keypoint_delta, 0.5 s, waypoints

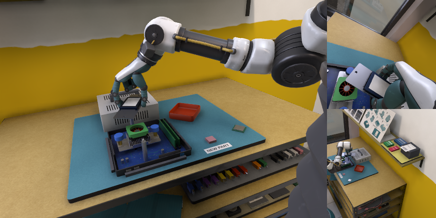R -113 234 562, -2 100 0, -99 -2 15, 54, tips 15 11 124, 23 80 126, 7 81 125, -10 42 56, -22 42 51. Base. Camera 356, -3 42 91, 100 7 0

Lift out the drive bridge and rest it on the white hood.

R479490584473500475531500534t501515498i500492499m500493498r500500500l501499501 B500500500
